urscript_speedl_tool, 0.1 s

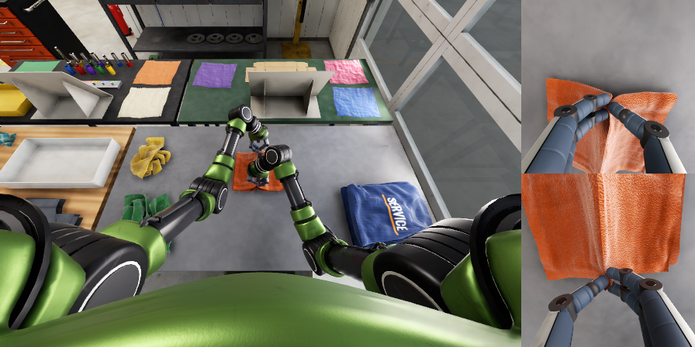R -9 757 353, 0 100 0, 100 0 0, 0, tips 0 -8 145, 12 6 147, -12 5 146. L -10 758 544, 0 100 0, 100 0 1, 0, tips 0 9 145, 12 -6 147, -12 -6 146. Base. Head 0 62. Camera 1627, 0 88 47, 100 0 0

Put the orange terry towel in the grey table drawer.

speedl(in_tool([0.001, 0.008, 0.014, 0.00, 0.00, 0.00]), a=5) # right
rq_move(254) # right
set_thumb([0.000, -0.190, 0.070]) # right
set_index([0.000, 0.170, 0.060]) # right
set_middle([0.000, 0.170, 0.050]) # right
speedl(in_tool([-0.001, 0.011, 0.013, -0.08, -0.10, 0.01]), a=5) # left
rq_move(255) # left
set_thumb([0.000, 0.000, 0.000]) # left
set_index([0.000, 0.000, 0.000]) # left
set_middle([0.000, 0.000, 0.000]) # left
set_base([0.000, 0.000, 0.00])
set_head([0.00, 0.00])
